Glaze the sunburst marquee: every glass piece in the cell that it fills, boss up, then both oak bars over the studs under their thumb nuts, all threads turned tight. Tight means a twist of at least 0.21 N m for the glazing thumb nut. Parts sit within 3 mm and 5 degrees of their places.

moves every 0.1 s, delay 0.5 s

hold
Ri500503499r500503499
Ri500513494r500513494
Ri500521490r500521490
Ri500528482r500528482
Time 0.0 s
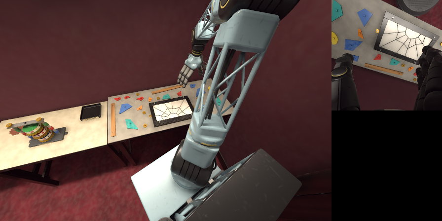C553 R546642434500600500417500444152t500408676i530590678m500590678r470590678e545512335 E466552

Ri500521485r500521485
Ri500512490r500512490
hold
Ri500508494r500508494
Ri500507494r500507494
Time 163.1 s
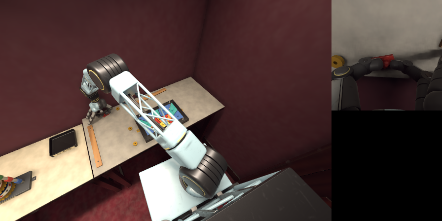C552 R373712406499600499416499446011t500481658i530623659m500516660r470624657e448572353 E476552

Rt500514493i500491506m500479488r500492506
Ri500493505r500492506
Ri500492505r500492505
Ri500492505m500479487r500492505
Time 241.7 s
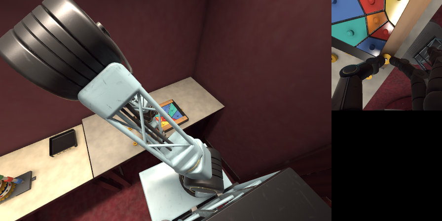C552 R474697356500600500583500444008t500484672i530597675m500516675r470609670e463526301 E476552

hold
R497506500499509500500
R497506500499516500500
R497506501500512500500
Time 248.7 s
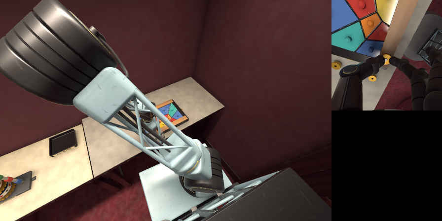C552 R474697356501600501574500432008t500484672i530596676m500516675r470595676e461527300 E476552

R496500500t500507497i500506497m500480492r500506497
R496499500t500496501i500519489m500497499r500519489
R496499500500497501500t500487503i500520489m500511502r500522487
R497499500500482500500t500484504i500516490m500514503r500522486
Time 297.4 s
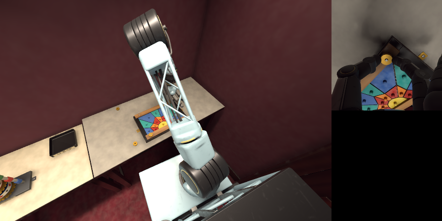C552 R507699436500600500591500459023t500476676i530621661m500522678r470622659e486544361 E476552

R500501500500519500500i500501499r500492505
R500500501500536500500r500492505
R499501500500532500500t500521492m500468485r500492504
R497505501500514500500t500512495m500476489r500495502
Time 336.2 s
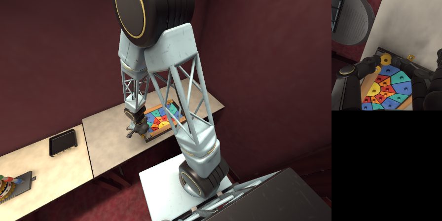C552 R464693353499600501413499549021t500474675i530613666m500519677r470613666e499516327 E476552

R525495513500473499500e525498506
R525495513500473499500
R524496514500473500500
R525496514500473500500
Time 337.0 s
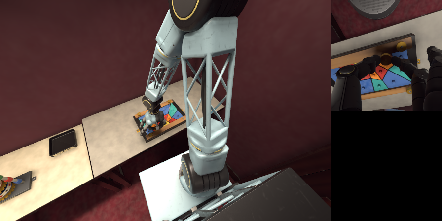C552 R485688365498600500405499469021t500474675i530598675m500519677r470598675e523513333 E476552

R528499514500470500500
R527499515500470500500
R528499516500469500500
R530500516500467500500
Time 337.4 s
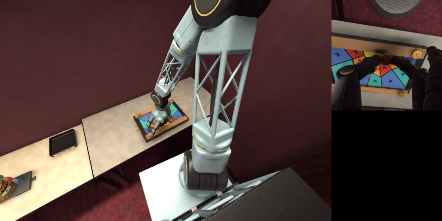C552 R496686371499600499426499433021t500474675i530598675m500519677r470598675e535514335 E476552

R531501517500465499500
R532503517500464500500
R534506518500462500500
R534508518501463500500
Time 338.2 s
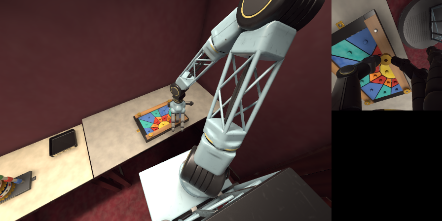C552 R523687385500600499519499402021t500474675i530598675m500519677r470598675e565520340 E476552

hold
hold
R504501502501500501500
R508503503502499501500
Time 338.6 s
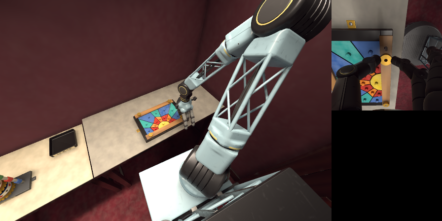C552 R531692390500600499549499413021t500474675i530598675m500519677r470598675e575526344 E476552

R507505503502500501500
R503506502
R501505500
R500504500
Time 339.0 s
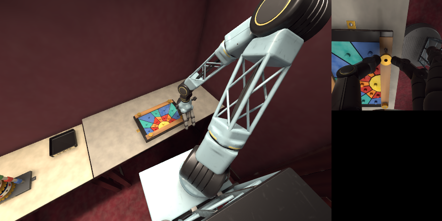C552 R532692390500600500549500413021t500474675i530598675m500519677r470598675e575526344 E476552

R500504500
R500504500
hold
hold
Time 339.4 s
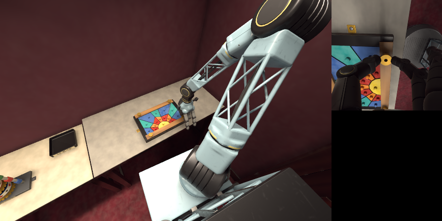C552 R533694391499600501549502413021t500474675i530598675m500519677r470598675e575527345 E476552

hold
R500501500
R500503500
R500504500
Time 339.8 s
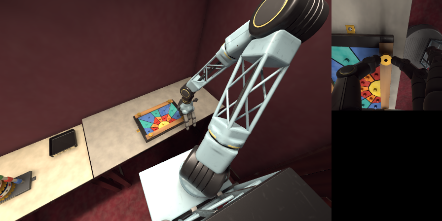C552 R533696391499600501549502413021t500474675i530598675m500519677r470598675e575527346 E476552

R500504500
hold
R499501499500503500500
R499501499500520500500
R499501499500538500500
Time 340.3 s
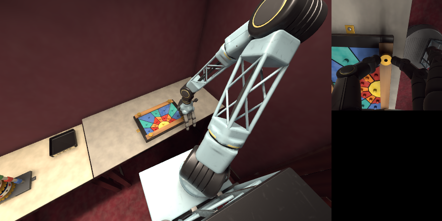C552 R533697391499600501549502413021t500474675i530598675m500519677r470598675e575528347 E476552

R498501499501547500500
R498501500501550500500
R498501500500551500500
R499501500500552500500
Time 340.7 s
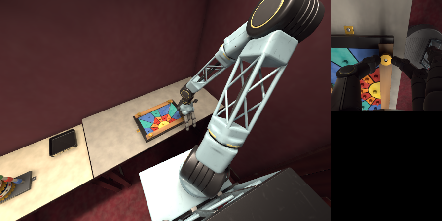C552 R533698391499600501544502410021t500474675i530598675m500519677r470598675e572528348 E476552

R499501500500553500500
R499501501500555500500
R499501501500557500500
R499501501500558500500
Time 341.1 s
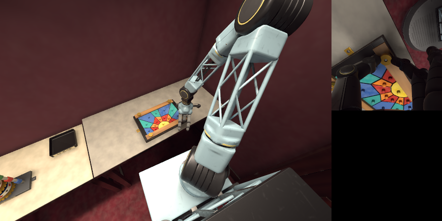C552 R533698391500600502475502403021t500474675i530598675m500519677r470598675e560524348 E476552

R499501501500559500500
R499501502500559500500
R500501502500558500500
R500501502500558500500
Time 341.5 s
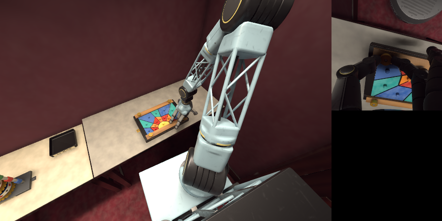C552 R533698391501600501412501452021t500474675i530598675m500519677r470598675e549522349 E476552

R500501501499558500500
R500501501499558500500
R500501501500558500500
R501501501500558500500
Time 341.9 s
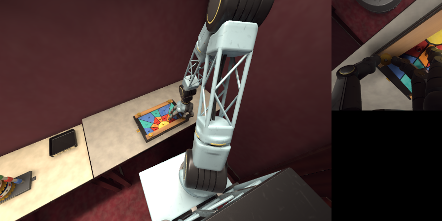C552 R533698392501600500407501537021t500474675i530598675m500519677r470598675e540521349 E476552

R501501501500558500500
R500501500500558500500
R500501500500558500500
R500501500499558500500
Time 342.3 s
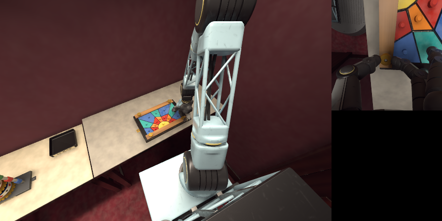C552 R533698392500600499469501595021t500474675i530598675m500519677r470598675e531522349 E476552

R500501500499558500500
R499501499500558500500
R499501499500558500500
R499501499500556500500
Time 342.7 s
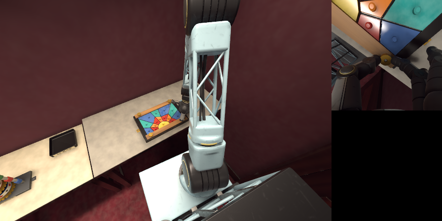C552 R534698392499600499554501584021t500474675i530598675m500519677r470598675e523522349 E476552

R498501500500553500500
R498500500500552500500
R498501500500551500500
R498501500500550500500
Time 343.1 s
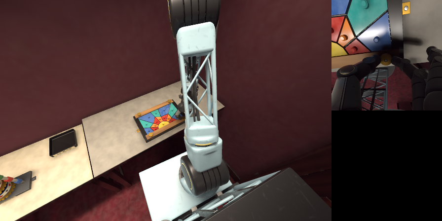C552 R534698392498600500599502512021t500475675i530598675m500519677r470598675e513524349 E476552

R498500500500549500500
R497501500500548501500
R497501501500546501500
R497500501500545500500e471513498
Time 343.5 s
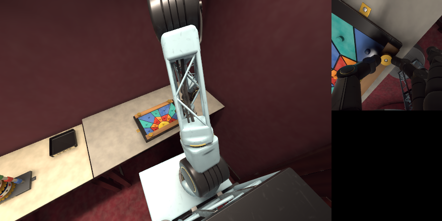C552 R534698391499600501577502437021t500475675i530598675m500520677r470598675e502526348 E476552

R497500501500533500500
R498501501500515500500
hold
hold
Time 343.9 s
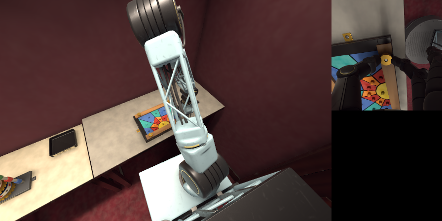C552 R534698391499600502515502401021t500475675i530598675m500520677r470598675e491530348 E476552

Rt500513495m500481493
Rt500504499m500494499
R498499500t500499500m500500501
R499498500500496500500m500501500
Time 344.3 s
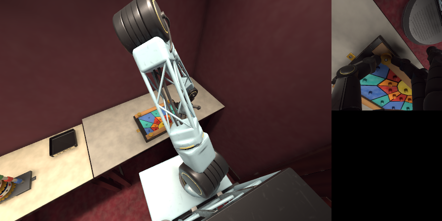C552 R533698391500600501476501403021t500475675i530598675m500520677r470598675e485533348 E476552

R500496501500478500500
R502493501499459500500t500499500m500500499
R503494501499452500500t500497500m500502499
R501497501499452500500m500503499
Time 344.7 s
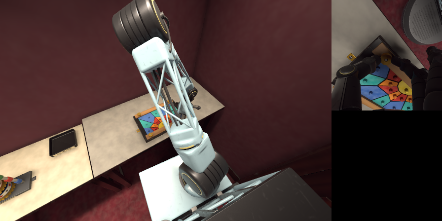C552 R533698391500600502476502403024t500474676i530598675m500521678r470598675e485533347 E476552

R500500500500452500500t500498500i500509495m500505500r500509495
R500500500500451500500t500499500i500515491r500515491
R500500500500450500500t500499500i500519487m500503501r500519487
R499500500500449500500i500517488r500516488
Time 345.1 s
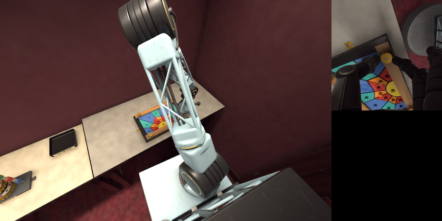C552 R534696391500600501527501404026t500473676i530598675m500522677r470598675e493528346 E476552

R500500500500449500500i500512491r500511491
R501499500501447500500i500508493m500501500r500508493
R500499500500446500500r500505496
R499500499500445500500i500502498
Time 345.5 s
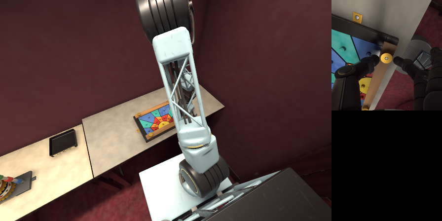C552 R534696392500600500585500448033t500471676i530611668m500527677r470611668e503525346 E476552

R499500500500444500500i500505496
R501500500500443500500i500505496
R500500500500443500500i500504496
R500500500500443500500i500501499
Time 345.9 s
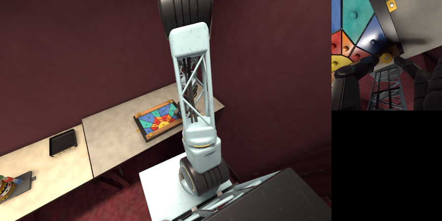C552 R534696392500600500597500526035t500470676i530621660m500528678r470623658e514522346 E476552

R500500500500443500500i500501499
R500500500499443500500i500503497
R500500500499444500500i500503497
R500500500500444501500
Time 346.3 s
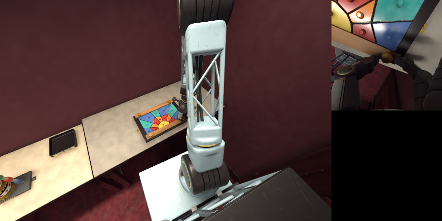C552 R533696392500600501542499591035t500470676i530624658m500528678r470624657e525520346 E476552

R501500499500443501500i500503497
R501500499500443500500
R500500500500443500500
R500500500500443500500
